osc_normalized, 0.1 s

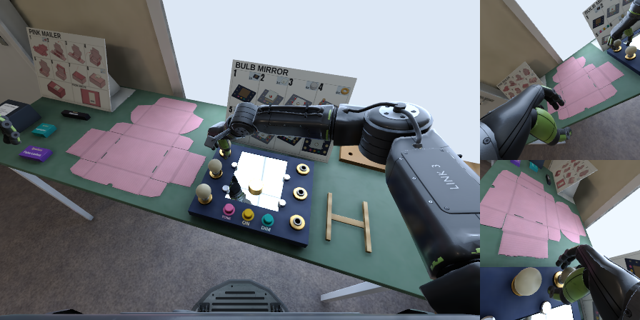R 552 69 86, -1 0 -100, 74 67 0, 44, tips 17 18 125, 23 77 126, 6 78 125, -10 40 66, -22 39 59. L 361 484 309, 1 -1 -100, -98 19 -1, 45, tips 15 -16 125, 24 -77 125, 6 -77 125, -10 -40 66, -22 -39 59. Base. Head 0 52. Camera 98 3 612, 62 0 -79, 0 -100 0

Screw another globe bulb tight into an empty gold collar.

[0.041, -0.030, -0.004, 0.000, 0.000, 0.000, 0.06, 0.000, 0.000, 0.000, 0.000, 0.000, 0.000, 0.000, 0.000, 0.000, 0.000, 0.000, 0.000, 0.000, 0.000, 0.000, 0.002, 0.005, -0.003, 0.000, 0.000, 0.000, 0.06, 0.000, 0.000, 0.000, 0.000, 0.000, 0.000, 0.000, 0.000, 0.000, 0.000, 0.000, 0.000, 0.000, 0.000, 0.000, 0.000, 0.000, 0.000, 0.000, 0.000]
